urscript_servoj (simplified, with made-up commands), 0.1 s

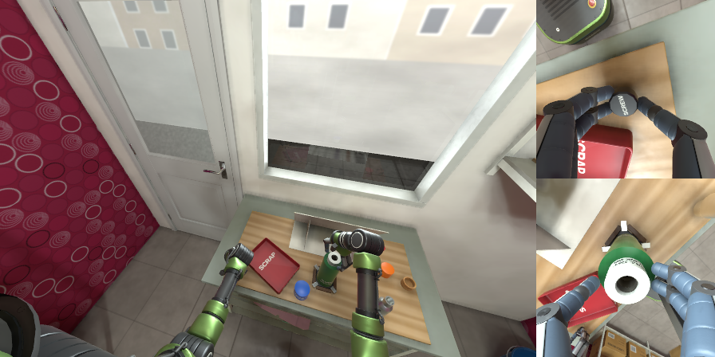R joints 8 2 111 26 -82 141, 517 -236 229, 0 0 -100, -83 -56 0, 63, tips 0 -41 145, 12 39 147, -12 39 147. L joints -11 5 75 -36 -69 -103, 511 189 40, -3 -4 -100, 56 83 -5, 26, tips 0 21 145, 12 -22 146, -12 -22 146. Torso joints 808. Base. Camera 118 6 1002, 75 6 -66, 8 -100 0
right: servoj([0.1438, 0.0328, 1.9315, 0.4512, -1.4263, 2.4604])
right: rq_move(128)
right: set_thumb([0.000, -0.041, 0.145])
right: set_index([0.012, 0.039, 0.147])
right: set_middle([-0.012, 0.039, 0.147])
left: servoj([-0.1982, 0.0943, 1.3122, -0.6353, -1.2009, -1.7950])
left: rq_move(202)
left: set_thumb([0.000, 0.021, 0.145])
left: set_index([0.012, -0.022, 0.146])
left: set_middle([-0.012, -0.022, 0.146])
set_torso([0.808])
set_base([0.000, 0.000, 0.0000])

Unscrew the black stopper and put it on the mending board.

right: rq_move(147)
right: set_thumb([0.000, -0.036, 0.145])
right: set_index([0.012, 0.034, 0.147])
right: set_middle([-0.012, 0.034, 0.147])
left: servoj([-0.1975, 0.0970, 1.2989, -0.6376, -1.1921, -1.7888])
left: rq_move(232)
left: set_thumb([0.000, 0.019, 0.144])
left: set_index([0.012, -0.020, 0.146])
left: set_middle([-0.012, -0.019, 0.145])
set_base([0.000, 0.000, 0.0003])
